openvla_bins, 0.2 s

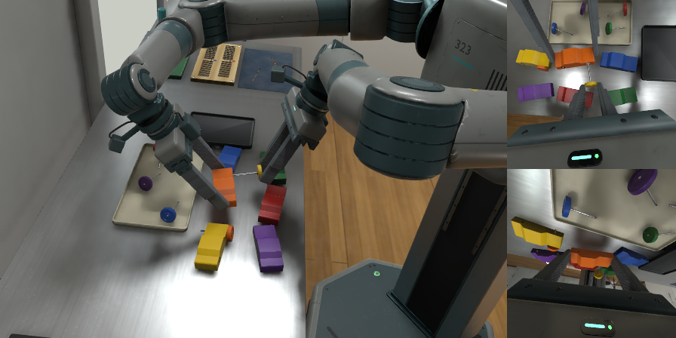R -67 29 956, 52 62 59, -12 -63 77, 99. L 25 4 992, -47 71 52, -12 -63 77, 28. Camera 1491, 8 -78 -62

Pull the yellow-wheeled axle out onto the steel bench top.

128 128 128 128 128 128 173 130 128 128 128 128 128 34
